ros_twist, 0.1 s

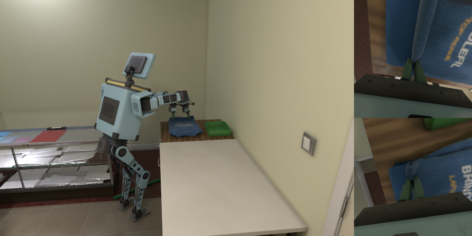R 639 -200 88, 25 -18 -95, -65 -76 -3, 8. L 511 -95 89, -1 -1 -100, -65 -76 2, 8. Base. Camera -995 -1624 875, 67 66 -34, 70 -72 -1

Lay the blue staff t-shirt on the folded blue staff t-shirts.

right_twist: {linear: {x: 0.018, y: 0.019, z: -0.015}, angular: {x: -0.02, y: 0.12, z: 0.00}}
right_gripper: {position: 0.008}
left_twist: {linear: {x: 0.023, y: 0.023, z: -0.015}, angular: {x: -0.07, y: 0.04, z: 0.00}}
left_gripper: {position: 0.008}
cmd_vel: {linear: {x: 0.000, y: 0.000}, angular: {z: 0.00}}
